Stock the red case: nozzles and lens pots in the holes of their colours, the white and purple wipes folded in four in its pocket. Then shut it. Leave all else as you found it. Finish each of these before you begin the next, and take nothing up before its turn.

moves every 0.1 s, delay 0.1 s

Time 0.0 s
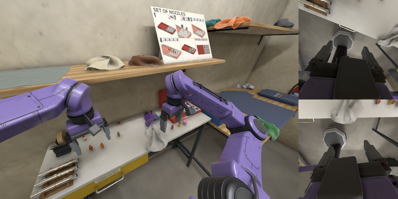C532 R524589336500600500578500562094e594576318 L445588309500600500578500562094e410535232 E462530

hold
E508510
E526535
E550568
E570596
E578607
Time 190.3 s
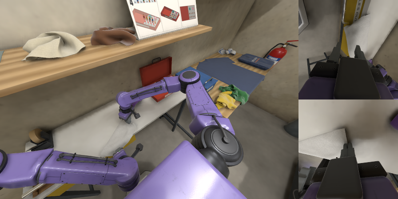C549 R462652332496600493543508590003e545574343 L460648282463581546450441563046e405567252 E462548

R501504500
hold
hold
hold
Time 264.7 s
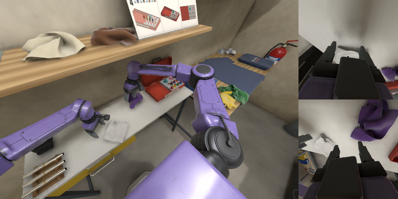C549 R464626363478597487557524579060e555566341 L423644314500600499514501599074e391571239 E462548

L501518507501496500500
L500518503
L500514501
L500511500
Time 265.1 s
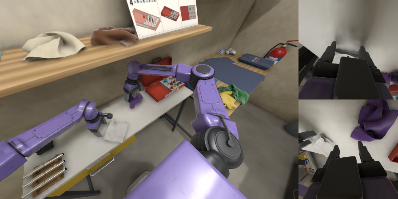C549 R464626363478597487557524579060e555566341 L423650317500600499507501600074e393575241 E462548

L500506500
hold
hold
hold
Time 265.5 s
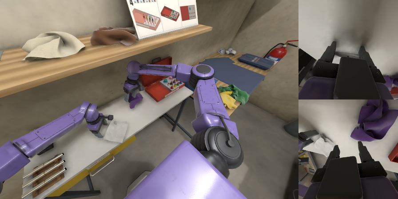C549 R464626363478597487557524579060e555566341 L423653317500600500508500600074e393577242 E462548

hold
L503500500
L505499500
L508499501500503500500
L509499502500507500500
L509500504500511500500
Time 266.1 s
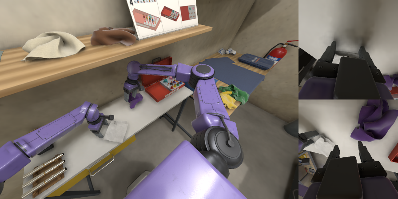C549 R464626363478597487557524579060e555566341 L424653317500600500508500600074e394577242 E462548

L508500506500513500500
L507500507500514500500
L508500507501514500500
L508500506501514500500
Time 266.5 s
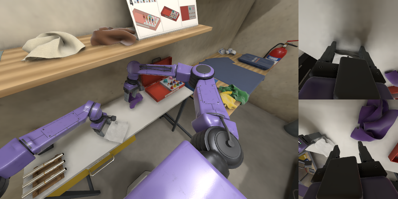C549 R464626363478597487557524579060e555566341 L428653319500600500523501597074e396576244 E462548

L508500506500514499500
L509499505500514500500
L509500505500513500500
L510500505500514500500
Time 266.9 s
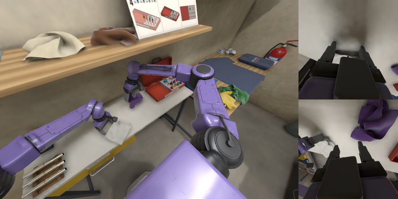C549 R464626363478597487557524579060e555566341 L430653321500600500539500592074e398576247 E462548

L509500506500514500500
L510500505500514500500
L510500505500513500500
L511500504500513500500
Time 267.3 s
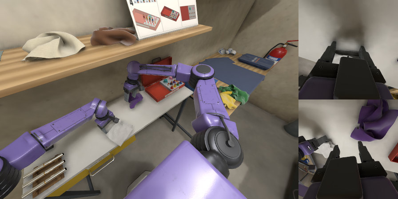C549 R464626363478597487557524579060e555566341 L434653323500600500555500584074e401576249 E462548

L511500504500514500500
L510500504500513500500
L509500504500512500500
L508499503500509500500
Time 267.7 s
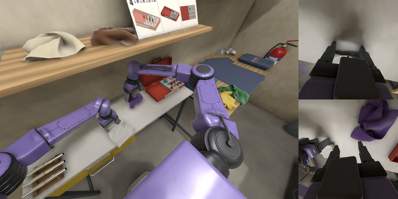C549 R464626363478597487557524579060e555566341 L437653325500600500568500573074e404576251 E462548

L506499502500506500500
L503499501500503500500
L501500500
hold
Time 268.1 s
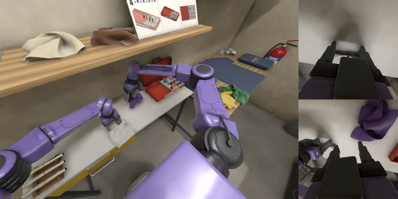C549 R464626363478597487557524579060e555566341 L440653326500600500574501567074e406575252 E462548

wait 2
L501500499500501499500
L501500499500503499500
L502500498500505500500
L502500498500506500500
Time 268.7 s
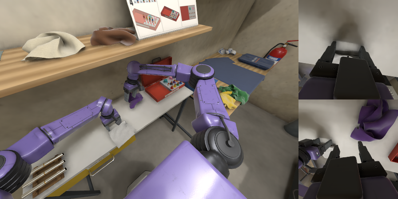C549 R464626363478597487557524579060e555566341 L440653325500600500575500566074e405576252 E462548

L502500497501506500500
L502500497501506500500
L502500498500506500500
L502500498500506500500
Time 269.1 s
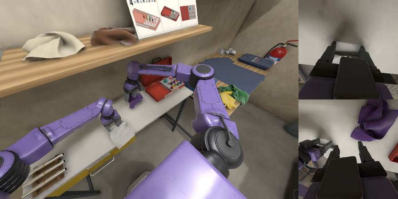C549 R464626363478597487557524579060e555566341 L441653325500600500580500560074e405575252 E462548

L502500499500505499500
L501499499
L500499499500502500500
hold
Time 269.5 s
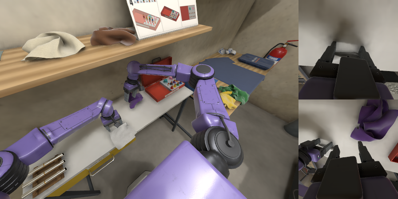C549 R464626363478597487557524579060e555566341 L441653324501600500583499555074e405575252 E462548

hold
L500500500
hold
hold
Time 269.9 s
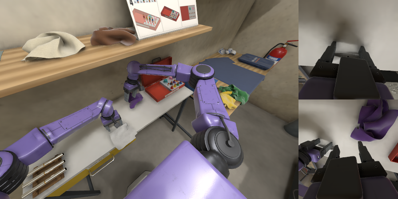C549 R464626363478597487557524579060e555566341 L441653324500600500584500554074e405575252 E462548

R500499497501497499500 L497495501500499500500
R499499495502493498500 L494490502500497500500
R499499491503488497500 L490483503500496500500
R498499489504485496500 L487480501500495500500
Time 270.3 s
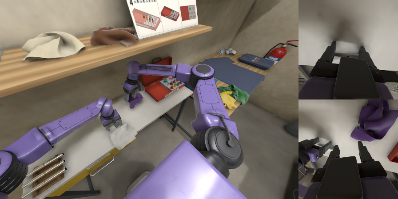C549 R464626362479597487554523581060e554565341 L440651324500600500583500555074e404574251 E462548

R497500484506483495500 L484478496500494500500
R495501480507483495500 L482478489500494500500
R494502477508483495500e490498501 L480479483499493500500
R493502476508483496500e490499501 L479480480499493500500
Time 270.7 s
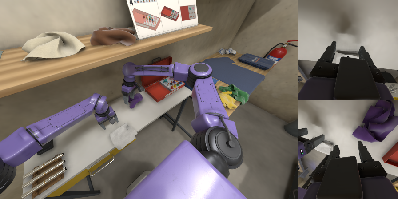C549 R463626357487599490539515591060e551564341 L435644323500600501579499561074e401570248 E462548

R493503476508483495500e489499501 L479480479499493500500
R493503477508484495500 L479480480500493500500e479492477
R493503477507484495500 L479480479500493500500e481492478
R493503477507484496500 L479481479500492500500
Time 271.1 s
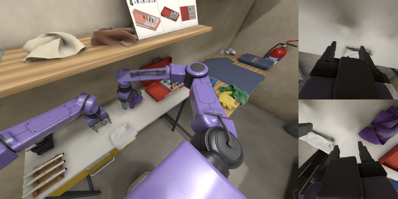C549 R461627348493600498519503598060e547564341 L428637316500600500574500568074e394565241 E462548

R494503477507483496500 L479482478499492500500
R495503476508483496500 L480484478499493500500
R495504476510484498500 L482486478499493500500
R494506474511485501500 L484490479499493500500
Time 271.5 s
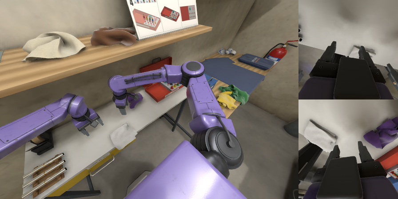C549 R459628340498600506499494600060e543562341 L421630309500600500567499574074e387562232 E462548

R494507474512486503500 L486492480500492500500
R495507473512486504500 L487494480500492500500
R495507474512487504500e492502500 L487494480500492500500
R496507473512487504500e491503500 L486494480499492500500
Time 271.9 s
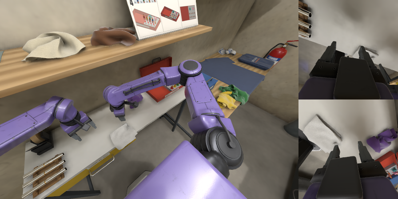C549 R457631331494598520481479596060e540561341 L415627301500600501560499580074e383560224 E462548

R496508473513486504500 L486494480499492500500
R496508473513486504500 L487495479499492500500
R496508474513486503500 L487495479500492500500
R497508474512487504503 L487495480500493500500
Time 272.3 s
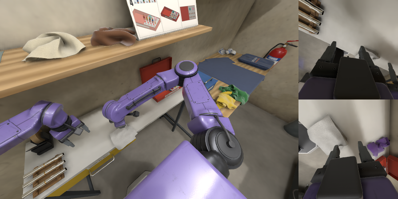C549 R455634322484593533467463587060e536562341 L410625294500600500551500586074e380559216 E462548

R500510475513488505500 L489496482500493500500
R503511475513490506491e482507498 L491497485499494500500
R506513477514492507500 L494498488499495500500
R508514477515493509496 L495499491499496500500
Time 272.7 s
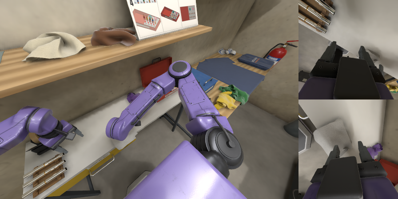C549 R455637313473585545457448574054e529562340 L406624287500600500544499590074e378559209 E462548

R511516478515494510500 L496500492500496500500
R512515478515494510500 L496500492500496500500
R512514479514494509500e468515491 L497500493500497500500
R511513481512495508496e469519489 L497500494500497500500
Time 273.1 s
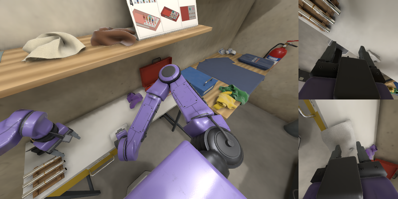C549 R458642305460572557459431559050e520565338 L405624284500600500539500592074e377559205 E462548

R508510485510496507500e474518490 L498500495
R505507489507497505500e481514492 L499500496500498500500
R503504493504498503500
hold
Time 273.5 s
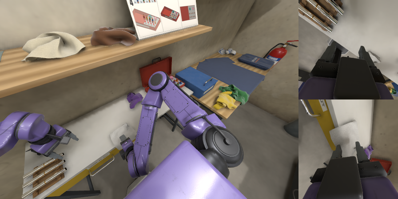C549 R462646299450560563463420547046e510571334 L404623282500600500536500593074e377559203 E462548

hold
hold
hold
R500503500501500500504
R501507500
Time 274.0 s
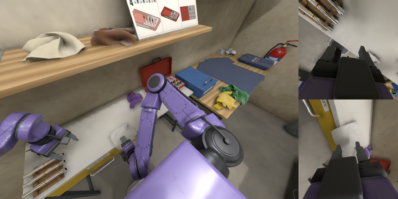C549 R462646298449559563463419546046e509572334 L404624282500600500536500593074e377559203 E462548

R502512499502500501500e487504492
R502515499503500502500e480501488
R501517500504500503500
R500517501503500503500
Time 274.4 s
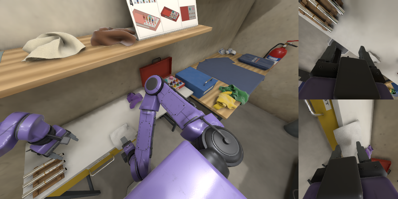C549 R462650298449557564464418544050e505574331 L404624282500600500536500593074e377559203 E462548

R497513505502500502500
R494509509
R491505512
R490502512
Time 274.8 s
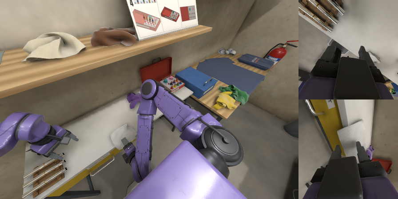C549 R461655299447553566467415541050e502576329 L404624282500600500536500593074e377559203 E462548

R492501510
R495500507
R498500504
R499500502500500500487
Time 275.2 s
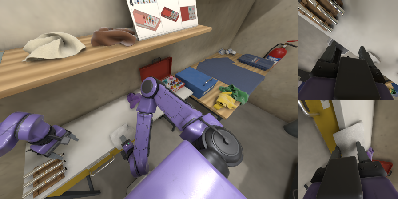C549 R459656303447553566467415541050e502573330 L404624282500600500536500593074e377559203 E462548

R501497499
R502494497500500500486
R503492495
R504489494501500500490
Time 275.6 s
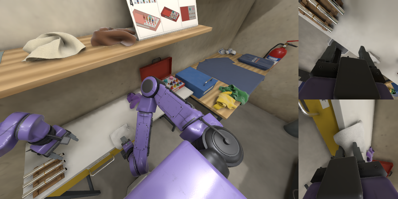C549 R459656303447554566467416542030e503573329 L404624282501600500536500593074e377559202 E462548

R506488492502500500490
R507486491502499500490 L502498498500500501500
R507486490
R505494495501500500490
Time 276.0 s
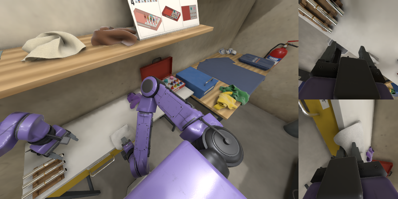C549 R460654301447554566466416542019e503572329 L404624282501600500536500593074e378559202 E462548

R500500499500500500490
R499501501500500500495
R500501500500500500495
hold
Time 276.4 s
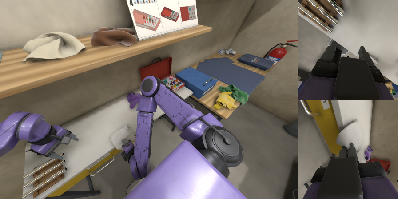C549 R461653300447553566466415541007e503572329 L404624282500600500536500593074e377559203 E462548

hold
hold
hold
hold
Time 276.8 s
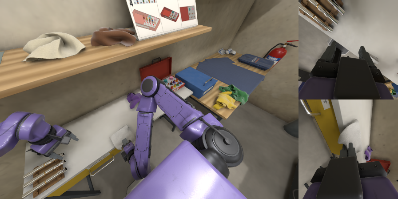C549 R460653301447553566466415541007e502572330 L404624282500600500536500593074e377559203 E462548

R500499500
Re503502502
hold
L500500500
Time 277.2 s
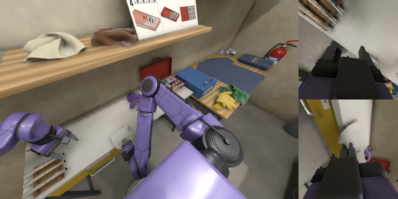C549 R460652301447553566466415541007e502572330 L404624282500600500536500593074e377559203 E462548

hold
hold
R498494500
R496487500
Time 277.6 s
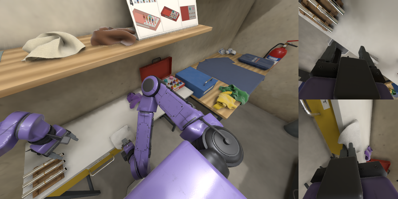C549 R460652301447553566466415541007e503572330 L404623282500600500536500593074e377559203 E462548

R493479502
R491474503
R488471505
R487471506499500500500e514479505
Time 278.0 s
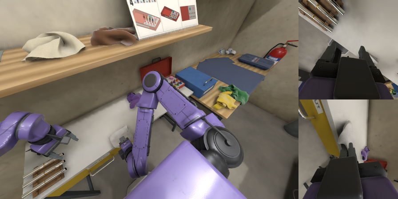C549 R458645301447553566466415541007e504567331 L404623282500600500536500593074e377559203 E462548

R486472508e516480506
R487472510498500500500e520481507
R488472513498500499500e522480506
R490474515498500498500e525481507
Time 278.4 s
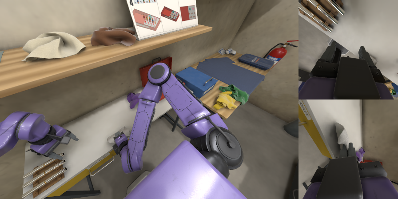C549 R453635304447555565466416543007e510560332 L404624282500600500536500593074e377559203 E462548

R492475518497500498500e528483506
R493477521497500498500e532484508
R496480524497500498500e534489508
R498484527497500498500e534494507
